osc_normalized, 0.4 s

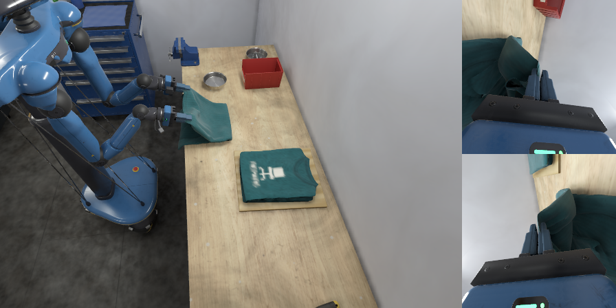R 560 -127 1056, 96 -2 -29, -29 0 -96, 7. L 565 94 1056, 96 -3 -30, 30 0 96, 7. Base. Camera 603 -1023 1991, 11 57 -81, 99 -15 3

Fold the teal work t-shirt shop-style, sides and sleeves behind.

[0.228, -0.022, 0.171, 0.002, 0.090, 0.002, 0.89, 0.229, 0.013, 0.174, 0.004, 0.087, -0.001, 0.88, 0.000, 0.000, 0.000]
